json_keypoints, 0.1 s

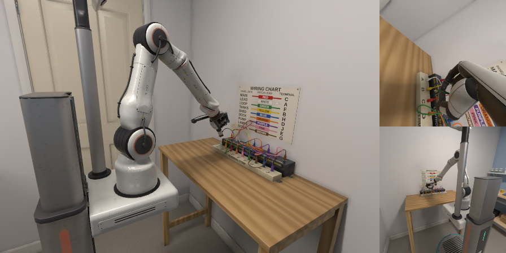R 639 210 154, 48 -6 -87, 54 81 24, 0, tips 25 52 155, 27 78 157, 9 64 89, -14 61 79, -31 59 72. Base. Camera -81 -642 472, 48 84 -24, 87 -50 1
{"arm": {"points": [581.4, 217.2, 259.1, 633.7, 201.9, 151.7, 644.5, 218.0, 156.5], "thumb": [24.8, 51.6, 154.9], "index": [27.1, 78.2, 157.1], "middle": [9.4, 64.0, 88.9], "ring": [-14.1, 60.8, 79.3], "little": [-31.0, 59.4, 72.0]}, "base": [0.0, 0.0, 0.000]}

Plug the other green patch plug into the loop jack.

{"arm": {"points": [604.5, 204.7, 258.9, 674.7, 182.6, 163.5, 682.8, 200.9, 167.4], "thumb": [25.8, 60.2, 151.1], "index": [28.1, 70.4, 153.3], "middle": [9.4, 64.1, 89.0], "ring": [-14.2, 60.5, 79.5], "little": [-30.4, 59.3, 71.9]}, "base": [0.0, 0.1, 0.000]}
